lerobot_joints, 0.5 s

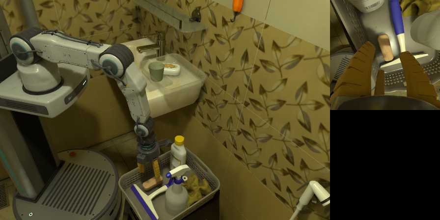R joints 6 83 85 5 125, 511 -45 607, 11 -1 -99, 75 -65 9, 62. Torso joints 498. Camera 723 -719 1507, -18 76 -63, 97 25 2
{"j1.pos": 5.7, "j2.pos": 83.0, "j3.pos": 85.4, "j4.pos": 5.4, "j5.pos": 125.2, "grip.pos": 61, "t1.pos": 498.3}

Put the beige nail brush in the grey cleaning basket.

{"j1.pos": 5.7, "j2.pos": 66.3, "j3.pos": 98.1, "j4.pos": 9.9, "j5.pos": 125.1, "grip.pos": 60, "t1.pos": 498.3}
